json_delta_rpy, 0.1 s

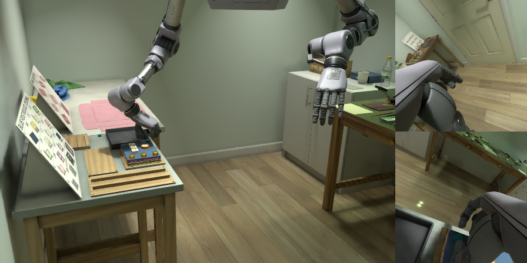R 107 -368 40, -8 -9 -99, -55 83 -3, 11, tips 15 28 108, 22 65 109, 5 43 73, -11 40 65, -27 38 59. L 217 314 266, 0 0 -100, -100 0 0, 96, tips 15 12 123, 26 -105 124, 5 -106 125, -16 -106 122, -40 -102 103. Base. Camera 1349 435 595, -85 -40 -33, -42 91 0

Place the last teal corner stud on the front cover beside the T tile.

{"right": {"position": {"x": 8.6, "y": -11.0, "z": 9.8}, "rotation": {"roll": -0.2, "pitch": -0.4, "yaw": -5.4}}}
